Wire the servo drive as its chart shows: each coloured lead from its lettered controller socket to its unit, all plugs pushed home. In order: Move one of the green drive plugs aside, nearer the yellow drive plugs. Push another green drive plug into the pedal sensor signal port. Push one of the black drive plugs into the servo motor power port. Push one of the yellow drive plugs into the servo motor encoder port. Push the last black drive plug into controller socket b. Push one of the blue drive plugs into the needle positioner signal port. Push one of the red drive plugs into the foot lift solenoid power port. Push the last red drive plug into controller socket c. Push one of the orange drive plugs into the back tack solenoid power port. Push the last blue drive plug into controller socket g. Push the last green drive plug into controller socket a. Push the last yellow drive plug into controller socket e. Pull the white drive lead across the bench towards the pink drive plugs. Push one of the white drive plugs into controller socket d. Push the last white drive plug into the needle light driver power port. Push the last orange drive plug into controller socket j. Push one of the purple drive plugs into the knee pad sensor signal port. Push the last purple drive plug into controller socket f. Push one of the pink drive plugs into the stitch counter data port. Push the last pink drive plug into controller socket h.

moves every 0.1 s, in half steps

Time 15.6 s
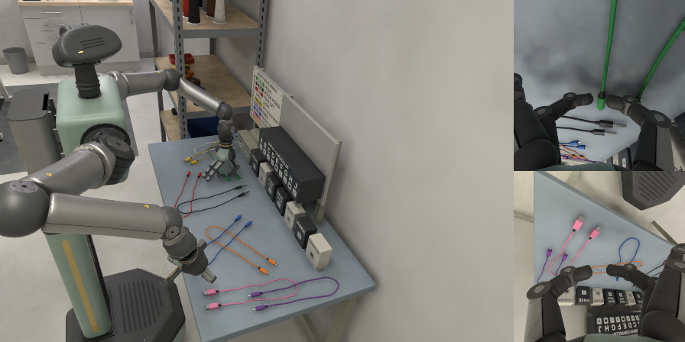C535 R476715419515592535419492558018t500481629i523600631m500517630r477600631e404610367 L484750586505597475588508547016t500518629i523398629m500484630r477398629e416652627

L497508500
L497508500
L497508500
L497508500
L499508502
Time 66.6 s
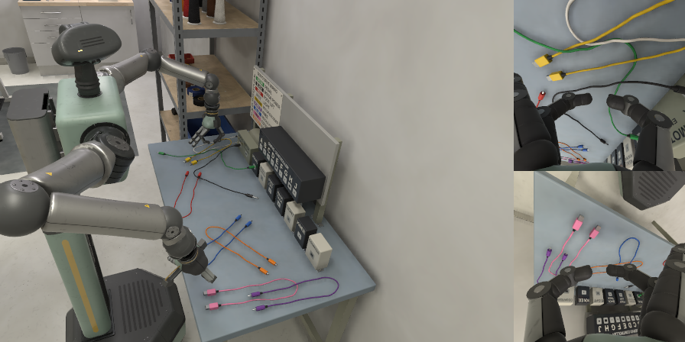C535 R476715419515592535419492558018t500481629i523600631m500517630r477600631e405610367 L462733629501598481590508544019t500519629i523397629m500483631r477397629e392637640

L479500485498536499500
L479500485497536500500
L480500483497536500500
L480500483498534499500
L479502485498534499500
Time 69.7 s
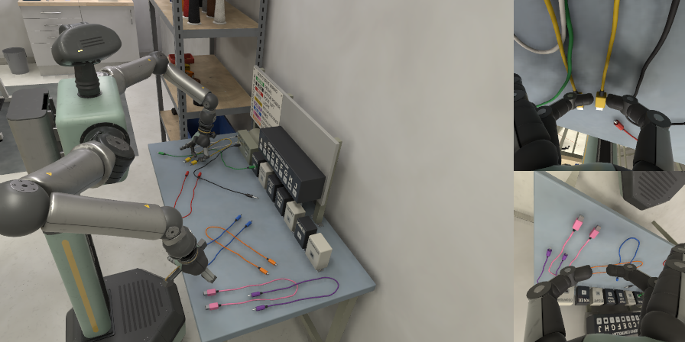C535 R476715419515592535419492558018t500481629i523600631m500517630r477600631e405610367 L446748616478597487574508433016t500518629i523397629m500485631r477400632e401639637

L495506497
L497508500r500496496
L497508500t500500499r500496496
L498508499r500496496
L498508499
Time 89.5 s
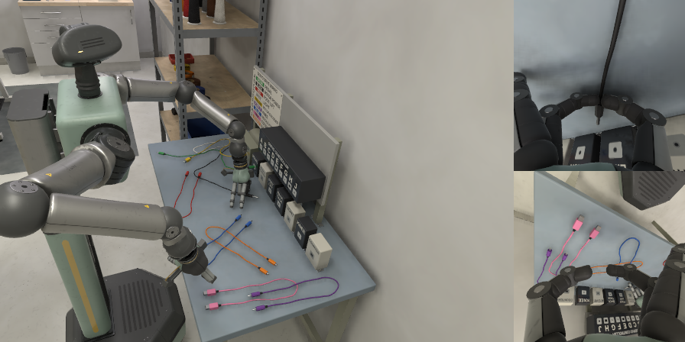C535 R476715419515592535419492558018t500481629i523600631m500517630r477600631e405610367 L508752556519597485535508593000t500511628i523402633m500493630r477401632e436656605

Lt500487492i500506505r500506505
Lt500490495i500506505m500516490r500506505
Lt500494497i500507505m500511494r500507505
Lm500510494r500507504
Lt500492496m500513493r500506504
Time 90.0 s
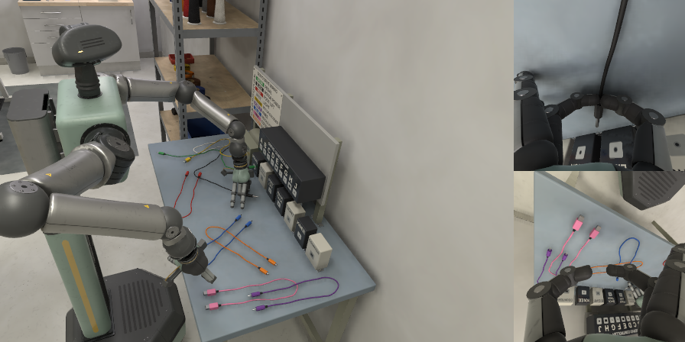C535 R476715419515592535419492558018t500481629i523600631m500517630r477600631e405610367 L508752556519597484535508593000t500511628i523407637m500493630r477411639e436656604

R498498503t500501500i500502498m500499500r500502498 Lt500491494i500505503m500515490r500506504
R504500518m500498499 L499480502t500489493i500506504m500518488r500507504
R515504538m500500501 L498456503t500488492i500506504m500520486r500503502
R526510560i500504496r500504496 L490432510501494498500t500490494i500506504m500516489
R537512576i500504496m500500501r500504496 L481416523500488500500t500493497m500511494r500502501
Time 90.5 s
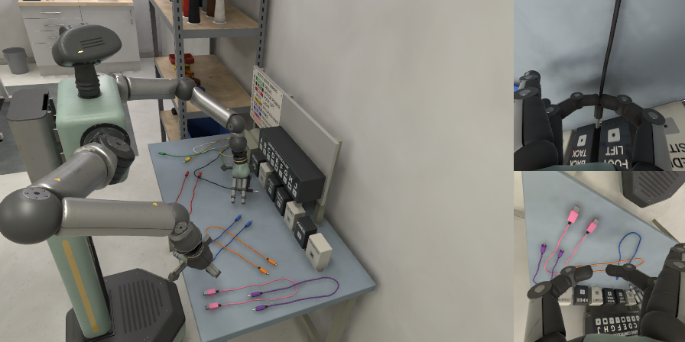C535 R479716427515592535419492557017t500482629i523600632m500516631r477600632e412614366 L507744557520597485533507594000t500510628i523413641m500493630r477416643e435652607

R539512587497498500500 L468418541499484502500i500502501r500501500
R537512593496498502500i500503498r500503498 L454430558499478502500t500492495i500500499m500513492r500500499
R529514597496498502500 L444446571499476502500t500490494i500499499m500516490r500500499
R522516597497498500500i500503497r500503497 L440456577499476502500t500489493i500501500m500518488r500502501e444474558
R519516597497498500500 L439462579500474503500t500488492i500504502m500519486r500505502
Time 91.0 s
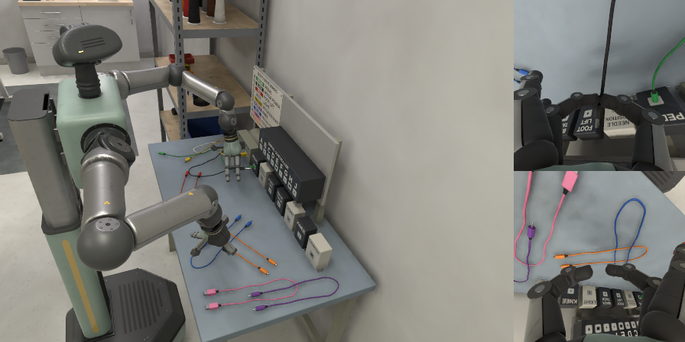C535 R489721452513594533417492556016t500482629i523602630m500516631r477602630e442632368 L495726573522597489514508599000t500510629i523415642m500493631r477418643e422643624

R519516597496496502500i500501499r500501499 L438464576499474502500t500486491m500521484
R519516597496496502500 L439466579499474502500i500504502
R516516598496498502500 L440466580500476503500i500503501e430466543
R513518598496498502500e592568585 L440466577500476503500i500503501e428460535
R512518600496496502500e587546594 L441464576499476502500e427466529
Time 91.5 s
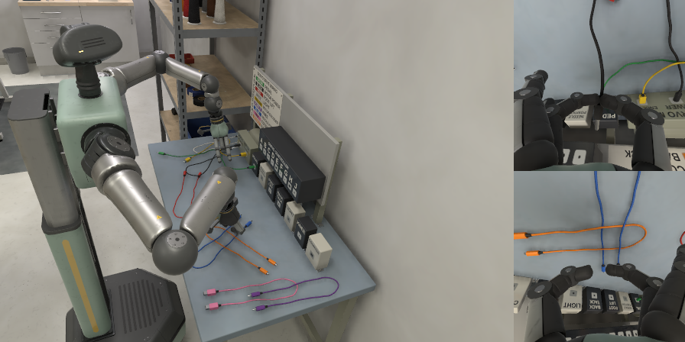C535 R494725475510595530416492554016t500482629i523603629m500516631r477603629e470654386 L481718592523597494492508599000t500510629i523421645m500493631r477423645e402636637

R512516600e582520598 L449472564499482502500e441470524
R511518599497498500500e575500601 L461480548499488502500e455478515
R510522596496496502500e569488603 L477488528
R510528593496496502500e559482604 L491494509
R507544579496498502500e541500594 L498498499502500501500
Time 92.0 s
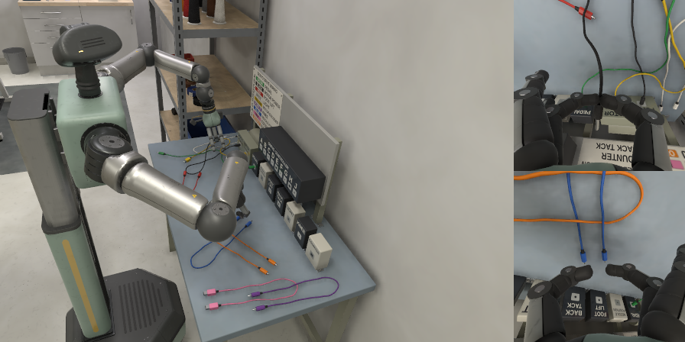C535 R498733505507596526414492551016t500482629i523603629m500516631r477603629e489655414 L471712605523597495479509597000t500510629i523422645m500493631r477423645e390631641

R504558560497498500500e524520573
R500558534498498499500e509530543 L497498498
R496550512500498500500
R496532499
hold
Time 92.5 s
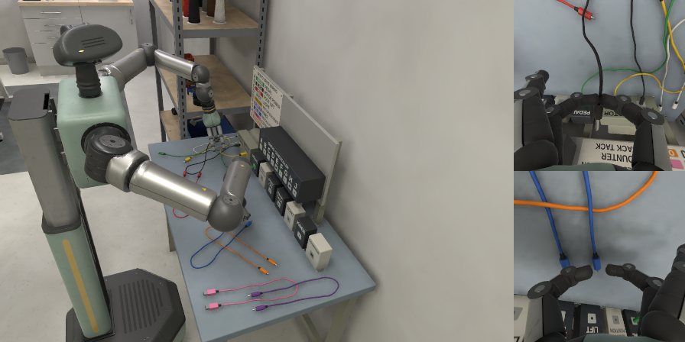C535 R499746514505597524414492550016t500482629i523603629m500516631r477603629e492660425 L471712605523597496479509597000t500510629i523422645m500493631r477423645e390631641

hold
hold
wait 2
L500498497
R498496496 L500496497
L500496497
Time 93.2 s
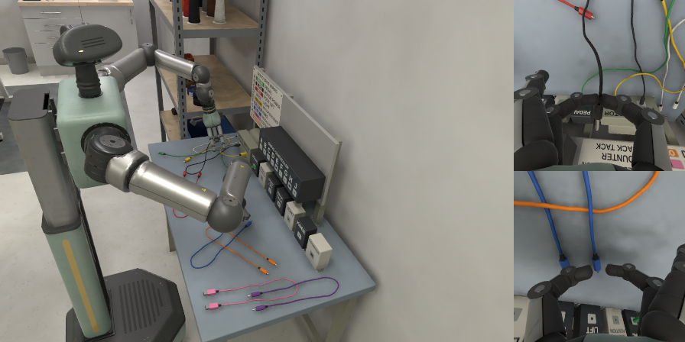C535 R498746514505597525414492550016t500482629i523603629m500516631r477603629e492661424 L471712605523597496479509597000t500510629i523422645m500493631r477423645e390631641

R498498499
hold
hold
R498500499
R497504498
R498508496
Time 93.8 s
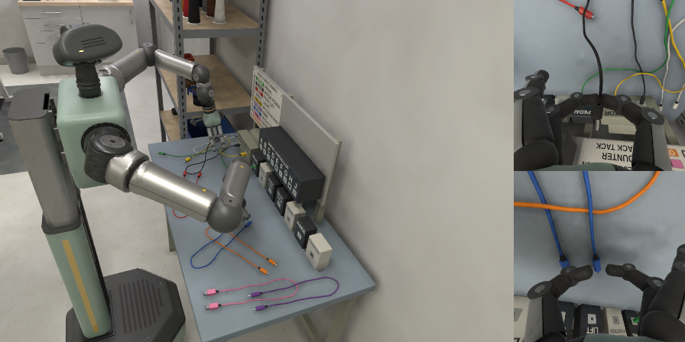C535 R498747514505597525414492550016t500482629i523603629m500516631r477603629e492661424 L471712605523597496479509597000t500510629i523422645m500493631r477423645e391631640

R500508497500498500500
R500508497
R497508498
R497508498500498500500
R497508498
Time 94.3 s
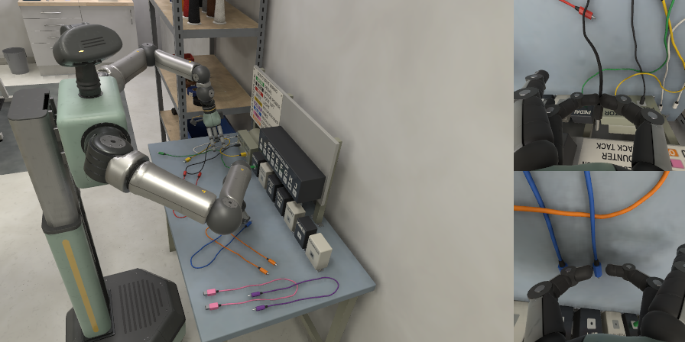C535 R498749513505597525413492549016t500482629i523603629m500516631r477603629e491662424 L471712605523597496479509597000t500510629i523422645m500493631r477423645e391631640

R498510499
R498510499
R498508499
R498508499
R498508499
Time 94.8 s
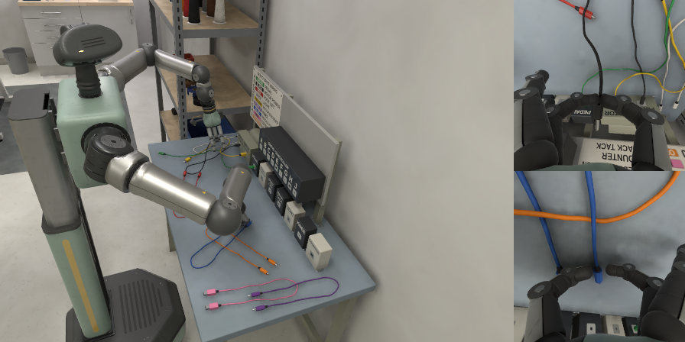C535 R498752513505597525413492548016t500482629i523603629m500516631r477603629e491663424 L471712605523597496479509597000t500510629i523422645m500493631r477423645e391631640

R498508499
R498508499
R498508499
R498498499
R496496499
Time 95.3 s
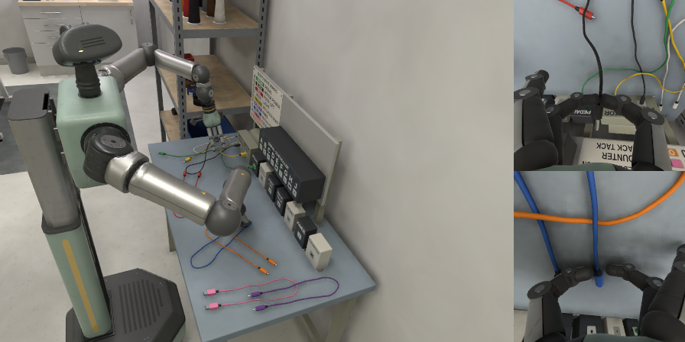C535 R498754513505597525413492548016t500483628i523603629m500516631r477603629e491664425 L471712605523597496479509597000t500510629i523422645m500493631r477423645e391631640

Rt500500501
hold
hold
hold
hold
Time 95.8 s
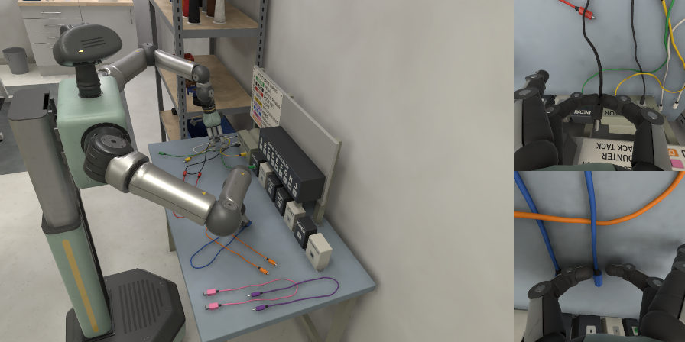C535 R498753513505597525413492548016t500482629i523603629m500516631r477603629e491664425 L471712605523597496479509597000t500510629i523422645m500493631r477423645e391631640

hold
Rt500503500m500497500
Rt500505500m500495500
Rm500495500
Rt500504500m500495500
